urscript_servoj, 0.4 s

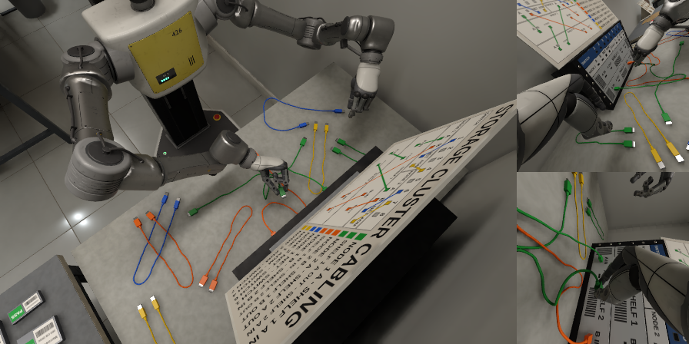R joints 101 40 -121 115 1 -50 71, 660 12 104, 70 -18 -69, 33 94 10, 3, tips 16 37 135, 18 64 137, 7 49 68, -11 46 60. L joints 30 53 6 112 84 -85 -11, 622 350 192, 13 -22 -97, -66 71 -25, 14, tips 15 -29 134, 16 -73 135, 7 -47 80, -11 -44 71. Torso joints 597. Base. Camera 830 -220 941, -29 24 -93, 65 76 -1
servoj([1.7645, 0.7027, -2.1150, 2.0106, 0.0147, -0.8697, 1.2450]) # right
rq_move(247) # right
set_thumb([0.016, 0.037, 0.135]) # right
set_index([0.018, 0.064, 0.137]) # right
set_middle([0.007, 0.049, 0.068]) # right
set_ring([-0.011, 0.046, 0.060]) # right
servoj([0.5254, 0.9184, 0.1098, 1.9516, 1.4663, -1.4812, -0.1845]) # left
rq_move(220) # left
set_thumb([0.015, -0.029, 0.134]) # left
set_index([0.016, -0.073, 0.135]) # left
set_middle([0.007, -0.047, 0.080]) # left
set_ring([-0.011, -0.044, 0.071]) # left
set_torso([0.597])
set_base([0.000, 0.000, 0.0000])

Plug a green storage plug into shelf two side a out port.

servoj([1.5661, 0.6488, -1.9370, 1.6365, -0.2710, -0.3768, 1.1846]) # right
rq_move(255) # right
set_thumb([0.023, 0.074, 0.117]) # right
set_index([0.024, 0.027, 0.117]) # right
set_middle([0.007, 0.048, 0.068]) # right
servoj([0.5234, 0.9183, 0.1113, 1.9533, 1.4671, -1.4808, -0.1845]) # left
rq_move(219) # left
set_index([0.016, -0.072, 0.135]) # left
set_base([0.000, 0.000, -0.0001])
